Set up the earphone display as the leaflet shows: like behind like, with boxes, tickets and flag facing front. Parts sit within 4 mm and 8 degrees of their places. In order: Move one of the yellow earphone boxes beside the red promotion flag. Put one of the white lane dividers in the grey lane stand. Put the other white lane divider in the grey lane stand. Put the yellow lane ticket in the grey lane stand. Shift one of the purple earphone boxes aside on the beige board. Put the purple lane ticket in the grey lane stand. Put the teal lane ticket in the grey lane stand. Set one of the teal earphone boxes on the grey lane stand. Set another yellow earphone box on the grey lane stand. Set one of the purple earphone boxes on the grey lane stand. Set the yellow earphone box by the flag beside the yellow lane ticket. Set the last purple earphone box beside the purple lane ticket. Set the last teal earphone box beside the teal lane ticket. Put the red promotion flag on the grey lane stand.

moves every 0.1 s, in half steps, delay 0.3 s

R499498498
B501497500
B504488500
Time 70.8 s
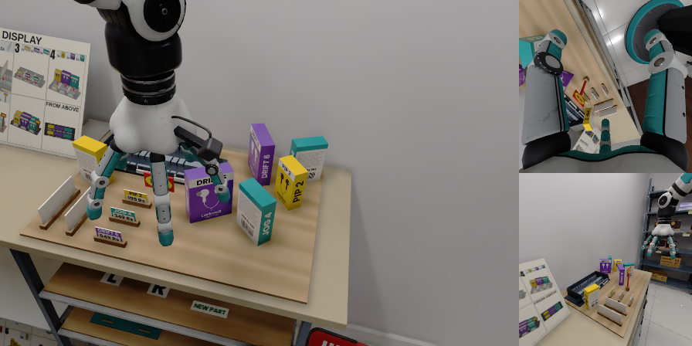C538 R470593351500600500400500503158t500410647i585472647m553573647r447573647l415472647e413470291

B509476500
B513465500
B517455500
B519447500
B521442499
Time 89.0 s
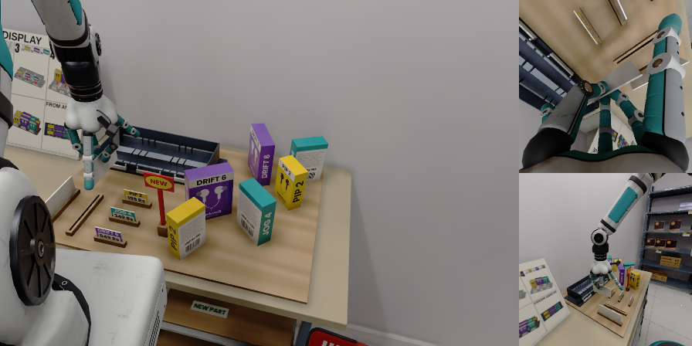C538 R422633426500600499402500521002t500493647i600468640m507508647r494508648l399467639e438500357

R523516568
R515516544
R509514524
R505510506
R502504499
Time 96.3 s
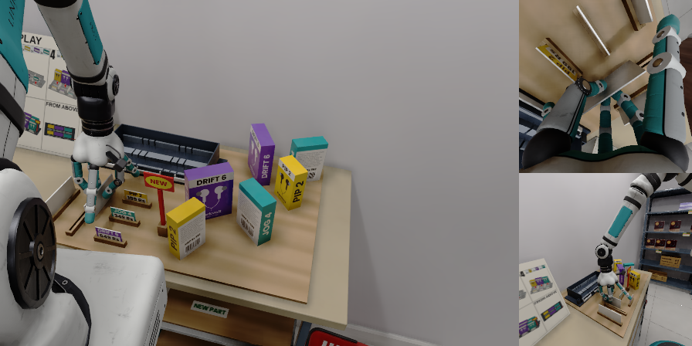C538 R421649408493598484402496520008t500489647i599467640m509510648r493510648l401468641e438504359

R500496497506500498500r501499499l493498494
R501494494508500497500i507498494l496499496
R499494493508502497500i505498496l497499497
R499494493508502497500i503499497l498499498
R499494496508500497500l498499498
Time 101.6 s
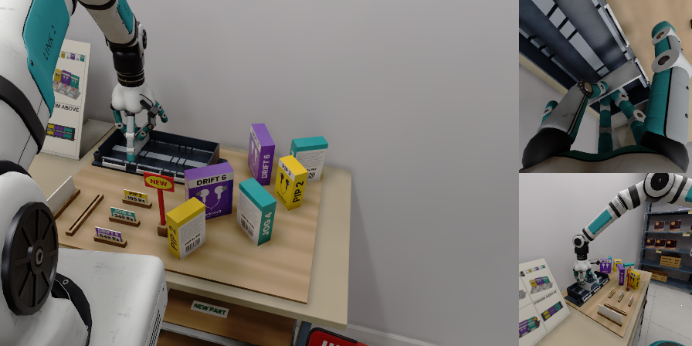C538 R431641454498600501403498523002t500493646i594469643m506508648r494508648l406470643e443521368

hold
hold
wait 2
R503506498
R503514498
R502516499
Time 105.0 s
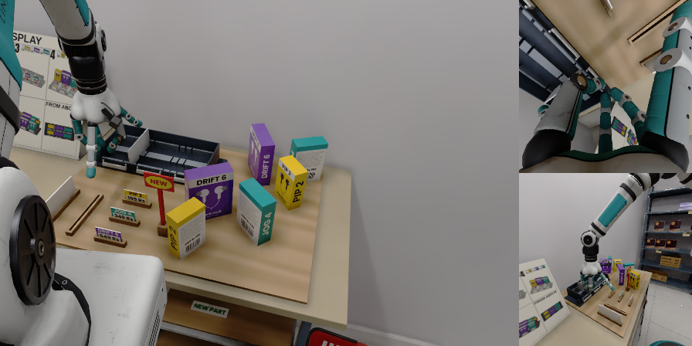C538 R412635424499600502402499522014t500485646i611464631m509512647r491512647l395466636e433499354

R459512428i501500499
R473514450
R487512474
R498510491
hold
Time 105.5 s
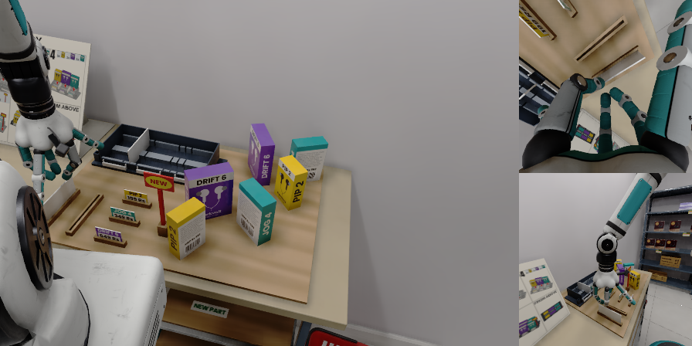C538 R400637404500600501402500521014t500485646i612463630m509512647r491512647l395466636e425493347

hold
hold
R502520496
R503540498t500501500m499498500r501498500l493498493
R503538498t500505500m497495500r503495500
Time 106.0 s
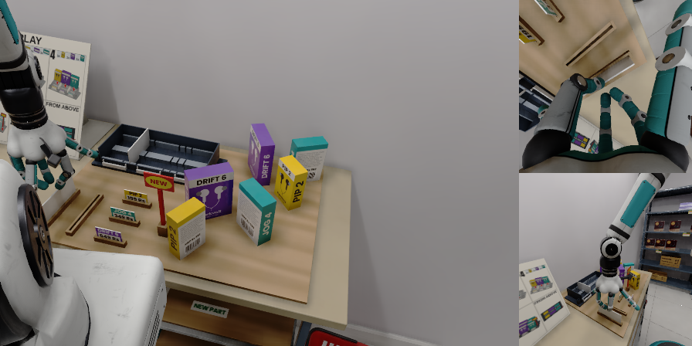C538 R399639402500600500402500521014t500485646i611464631m509512647r491512647l395466636e424494347

R503520498500500500500
R503508498t500505500m496495499r504495499
Rt500505500m495494501r505494501
Rt500505500r505494501
Rt500501498m496496499r504496499
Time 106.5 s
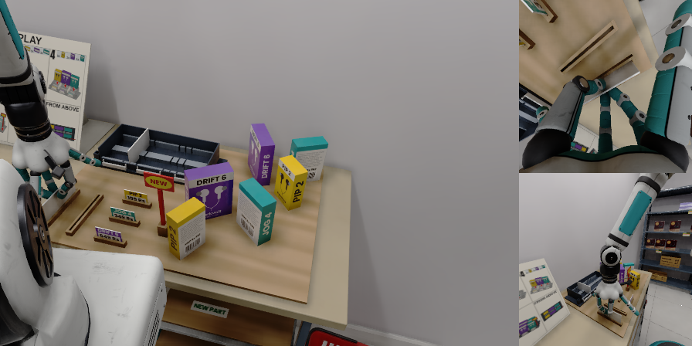C538 R399647402500600500402500521006t500489647i611464631m507509647r493509647l392465634e423499351

Rt500504496i499500500m496496493r505495493l498499498
Rt500505496i496501503m495496493l501500501
Rt500507497i494502505m494495495r506495494l503501503
Ri496501503l503501503
Ri498501501l503501503
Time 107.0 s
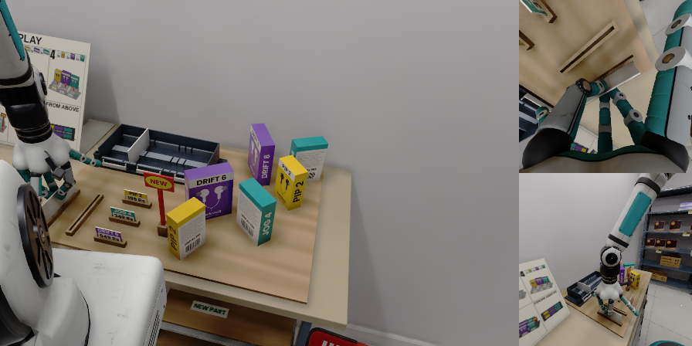C538 R399647402500600500402500521002t500491646i609464632m506506648r494506648l392465634e423499351

Rl503501502
R500490497
R500476497i503499498l502501501
R506458501l504501503
R512440506l505502503
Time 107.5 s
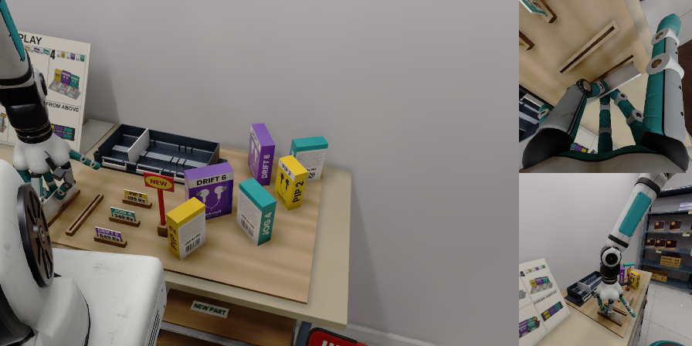C538 R399647402500600500402500521002t500492646i599468641m506507648r494507648l398466638e423498350

R529432520
R553434542l501501501
R577448559l502501501
R590466569
R595486572l501500500
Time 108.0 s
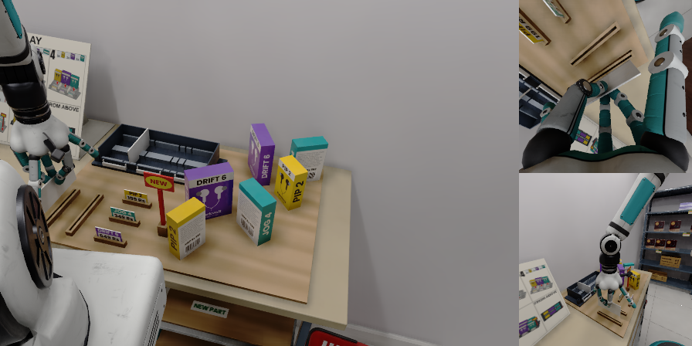C538 R403633405500600500402500521002t500492646i602467639m506507648r494507648l403469641e429490346

R597498574l502500501
R597506574
R597512574l503501501
R595518572
R593524569
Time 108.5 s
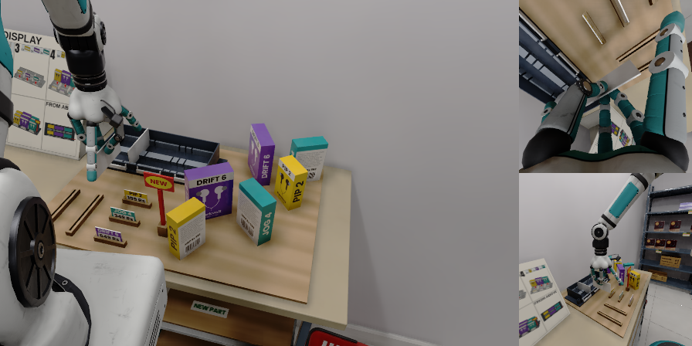C538 R427628424500600500402500521002t500492646i602467638m506507648r494507648l405469642e442495354

R582526562
R567524549
R547522534
R530520519
R515516509
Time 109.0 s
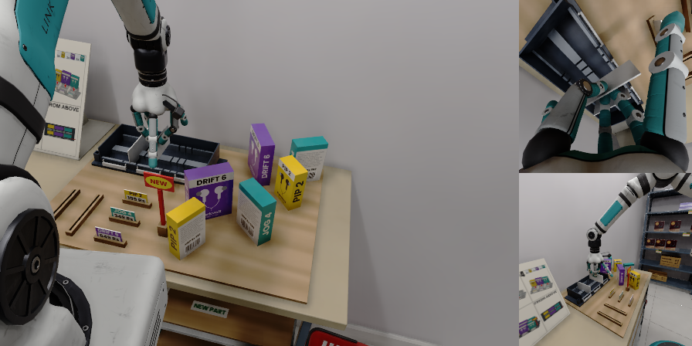C538 R451634443500600499402500521002t500492646i602467638m506507648r494507648l407470643e453509364

R507510502
hold
hold
hold
hold
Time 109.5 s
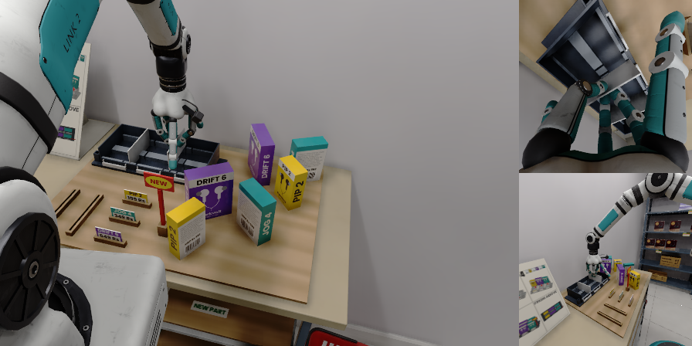C538 R457639447500600500402500521002t500492646i602467638m506507648r494507648l407470643e455514366

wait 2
R501502502497500505500
R504504505495500507500
R505504503497500505500
R502504499
R502506496
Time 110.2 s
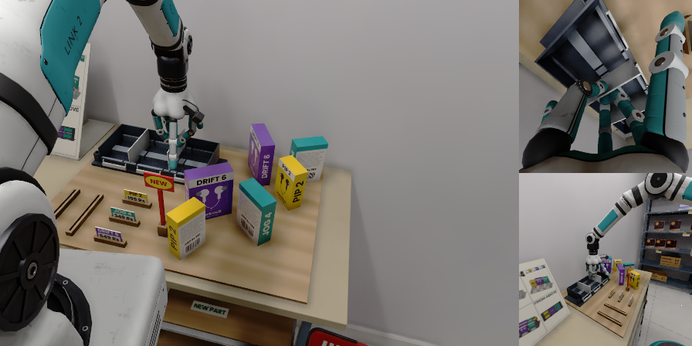C538 R457640448498600498402498521002t500492646i602467638m506507648r494507648l407470643e456516367

R500508497
R502506499
hold
hold
hold
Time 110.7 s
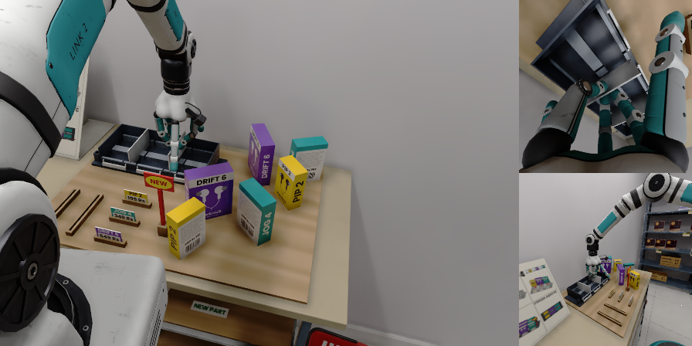C538 R457642448496600497402497521002t500492646i602467638m506507648r494507648l407470643e456518368

R500504497
R500512497
R502516499
R502512499
R503506498
hold
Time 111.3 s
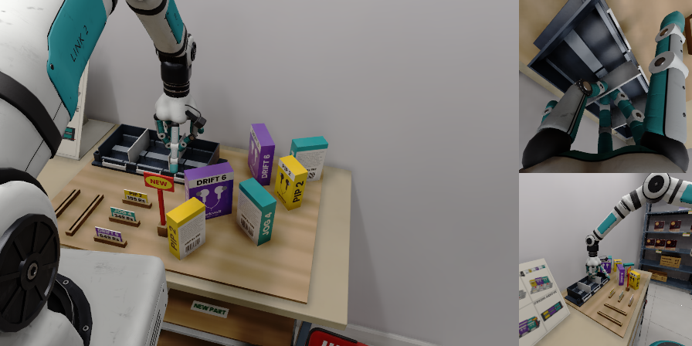C538 R457644448496600497402497521002t500492646i602467638m506507648r494507648l407470643e456520368

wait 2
Rt500503499m497497498r503497498
Rt500499500m500499500r500499500
Rm500501500r500501500
Rm501501500r500501500
Rt500499499r500501499
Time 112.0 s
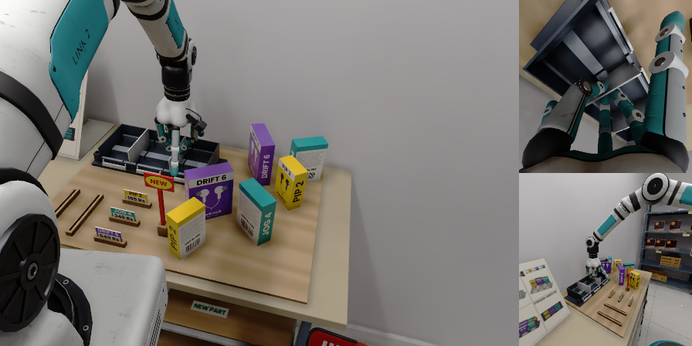C538 R457645448496600497402497521002t500492647i602467638m506507648r494507648l407470643e456520369

Rm501501499r499501499
Rt500495500m502504499r497504499l499500499
Rt500495501i505498496l490497494
Rm501503499r499503499l488496493
Rt500499500l485495490
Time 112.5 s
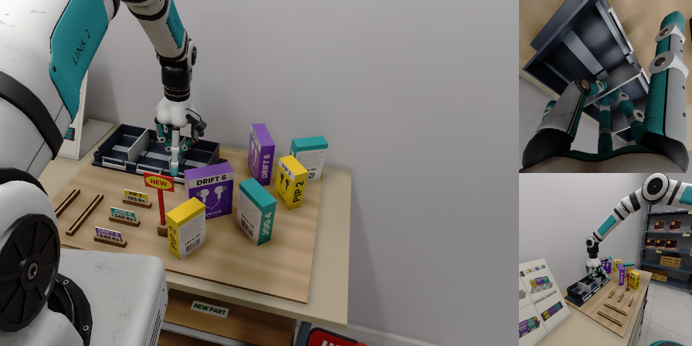C538 R457645448496600497402497521006t500489646i602467638m508508648r492508648l407470643e456521369

R500484497t500499500i504499496m500501500r500501500l489496492
R500462497i504499496m500501500r500501500l492497494
R489442496500508500500
R467434488499524498500l498500498
R446438477499544498500l499500499
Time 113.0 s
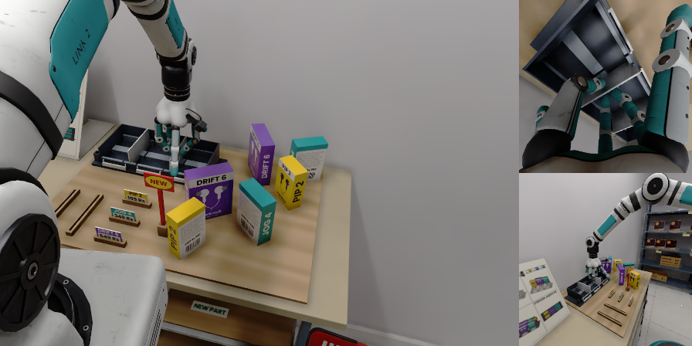C538 R457643448496600497402497521014t500485647i607465635m509512647r491512647l391464632e456518368

R436446467499558498500
R438456457498566497500l497499497
R448466450498570497500
R460476443499574498500
R472480435500578497500
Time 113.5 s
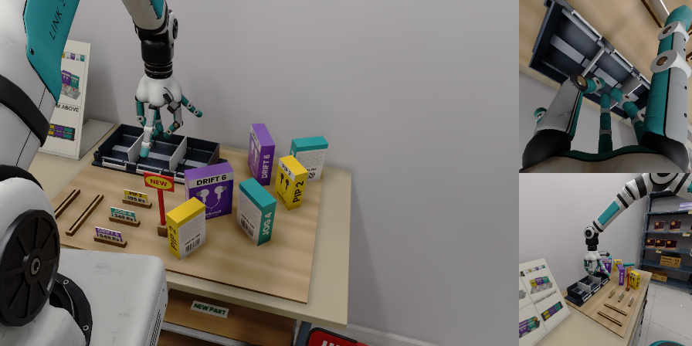C538 R445628443497600498416499554015t500484647i606466635m509512647r491512646l389464631e449504361

R483486427500580497500
R495494420499582498500
R511508414499580498500
R526522416499572498500
R528542432500554500500
